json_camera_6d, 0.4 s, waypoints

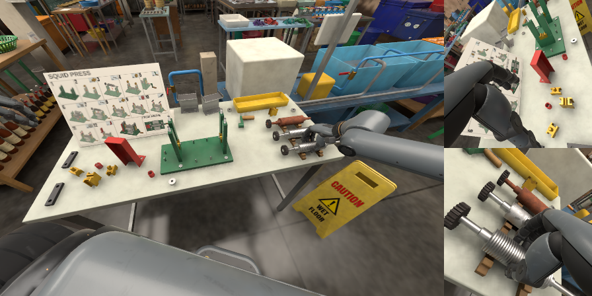R 369 -11 624, 1 64 77, -20 -75 63, 34, tips 17 22 123, 26 72 124, 6 72 124, -15 72 121. L -558 -44 373, 0 64 77, -76 50 -42, 96, tips 17 13 122, 29 -106 123, 6 -107 125, -18 -107 121. Base. Head 14 50. Camera 1312, 0 -64 -77
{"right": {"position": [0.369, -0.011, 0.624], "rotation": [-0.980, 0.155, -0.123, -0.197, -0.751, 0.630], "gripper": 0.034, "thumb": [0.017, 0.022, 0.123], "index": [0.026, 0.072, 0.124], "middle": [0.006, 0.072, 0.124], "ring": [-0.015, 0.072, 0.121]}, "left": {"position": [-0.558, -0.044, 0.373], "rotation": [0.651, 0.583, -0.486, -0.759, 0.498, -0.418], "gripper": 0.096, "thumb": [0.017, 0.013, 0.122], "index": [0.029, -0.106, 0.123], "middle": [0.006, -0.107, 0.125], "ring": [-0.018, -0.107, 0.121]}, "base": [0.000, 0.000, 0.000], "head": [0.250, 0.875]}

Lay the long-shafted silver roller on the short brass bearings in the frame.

{"right": {"position": [0.369, -0.038, 0.593], "rotation": [-0.980, 0.154, -0.123, -0.197, -0.752, 0.629], "gripper": 0.019, "thumb": [0.022, 0.066, 0.104], "index": [0.024, 0.045, 0.115], "middle": [0.006, 0.058, 0.119], "ring": [-0.015, 0.065, 0.120]}, "left": {"position": [-0.558, -0.044, 0.373], "rotation": [0.651, 0.583, -0.486, -0.759, 0.498, -0.418], "gripper": 0.096, "thumb": [0.017, 0.013, 0.122], "index": [0.029, -0.106, 0.123], "middle": [0.006, -0.107, 0.125], "ring": [-0.018, -0.107, 0.121]}, "base": [0.000, 0.000, 0.001], "head": [0.250, 0.875]}
